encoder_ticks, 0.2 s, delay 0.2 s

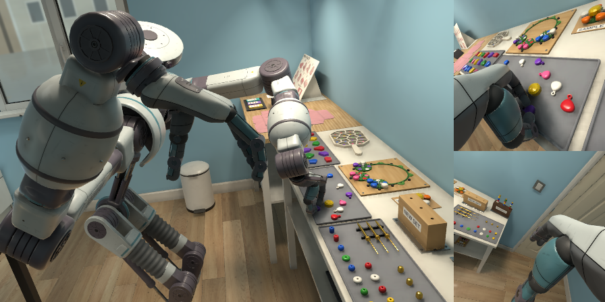R joints 16 82 65 97 87 -105 0, 475 -702 1300, 0 0 -100, 100 0 0, 119, tips 21 -14 152, 30 130 154, 6 130 155. L joints 127 0 -115 92 82 -99 157, 662 -128 857, 0 1 -100, -42 -91 -1, 6, tips 24 -37 133, 27 -73 136, 9 -55 84. Torso joints 410. Camera 611 -1231 1546, -19 91 -37, 98 15 -13
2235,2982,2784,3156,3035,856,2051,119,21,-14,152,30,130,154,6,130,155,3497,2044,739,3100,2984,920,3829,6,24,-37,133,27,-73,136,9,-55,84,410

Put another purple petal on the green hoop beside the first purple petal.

2236,2984,2786,3156,3036,854,2053,119,21,-14,152,30,130,154,6,130,155,3529,2070,738,3127,2981,934,3785,0,24,-42,132,28,-69,134,9,-56,79,408
